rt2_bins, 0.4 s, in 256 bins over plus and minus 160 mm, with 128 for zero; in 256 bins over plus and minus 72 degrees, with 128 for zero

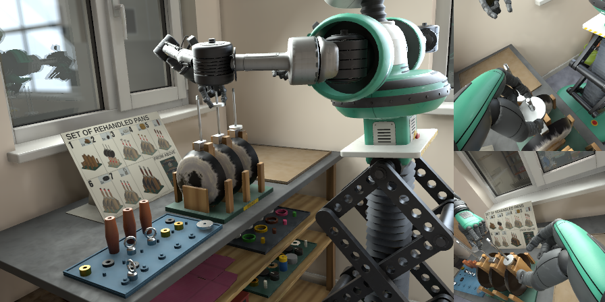R 389 -183 383, 1 88 -47, 100 -2 0, 21, tips 14 22 125, 15 72 126, 6 43 74, -10 40 66, -22 39 59. L 470 107 322, -38 8 -92, 23 97 -1, 24, tips 16 -20 124, 16 -72 125, 6 -45 63, -10 -43 56, -22 -42 51. Base. Camera -275 1145 490, 55 -80 -25, -83 -56 -6

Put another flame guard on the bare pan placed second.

0 128 128 128 128 128 128 199 128 128 128 128 128 128 128 128 128 128 128 128 128 128 128 128 127 79 128 128 128 232 128 128 128 128 128 128 128 128 128 128 128 128 128 128 128 128 128 128
